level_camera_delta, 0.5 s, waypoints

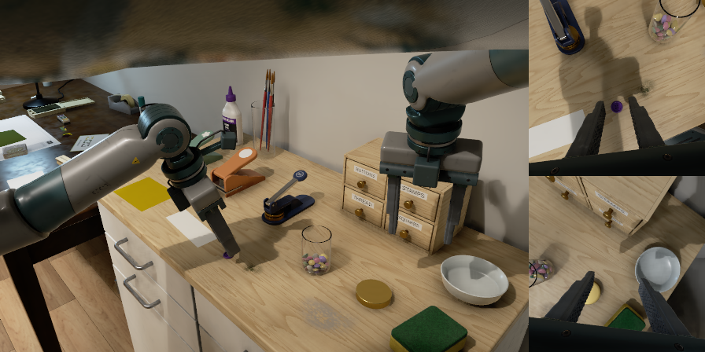R 239 413 567, 10 98 15, 92 -3 -40, 73. L -84 495 655, 30 94 15, 44 0 -90, 39. Camera 1371, -1 48 88, 100 3 0

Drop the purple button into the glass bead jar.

R500500500 L504521505500500500494
